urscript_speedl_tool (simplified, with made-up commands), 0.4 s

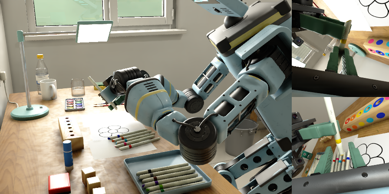R -120 359 1088, -44 23 -87, -63 61 48, 36. L -151 322 1080, -45 48 75, -63 43 -65, 10. Base. Camera 461, 0 29 96, 100 1 0

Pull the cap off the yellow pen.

right: speedl(in_tool([-0.003, 0.000, 0.058, 0.00, 0.00, 0.00]), a=5)
right: rq_move(172)
left: speedl(in_tool([0.000, 0.000, 0.000, 0.00, 0.00, 0.00]), a=5)
left: rq_move(255)
set_base([0.000, 0.000, 0.000])
